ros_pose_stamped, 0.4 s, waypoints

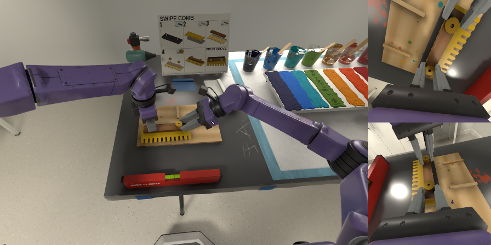R 521 -43 44, 0 82 -57, 100 0 0, 27. L 522 77 53, 0 0 -100, -97 -23 0, 23. Base. Head -5 52. Camera 125 -7 565, 61 -5 -79, -9 -100 0
right_pose: {position: {x: 0.5211, y: -0.0427, z: 0.0439}, orientation: {x: -0.628, y: -0.626, z: -0.326, w: 0.327}}
right_gripper: {position: 0.0270}
left_pose: {position: {x: 0.5222, y: 0.0773, z: 0.0528}, orientation: {x: -0.783, y: 0.622, z: -0.001, w: 0.001}}
left_gripper: {position: 0.0233}
base: {forward: 0.0000, left: 0.0000, turn_left: 0.000}
head: {pan: -0.087, tilt: 0.908}

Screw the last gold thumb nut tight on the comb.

right_pose: {position: {x: 0.5213, y: -0.0429, z: 0.0437}, orientation: {x: -0.629, y: -0.625, z: -0.326, w: 0.327}}
right_gripper: {position: 0.0170}
left_pose: {position: {x: 0.5225, y: 0.0784, z: 0.0526}, orientation: {x: -0.360, y: 0.933, z: -0.002, w: 0.000}}
left_gripper: {position: 0.0000}
base: {forward: 0.0001, left: 0.0000, turn_left: 0.000}
head: {pan: -0.085, tilt: 0.906}
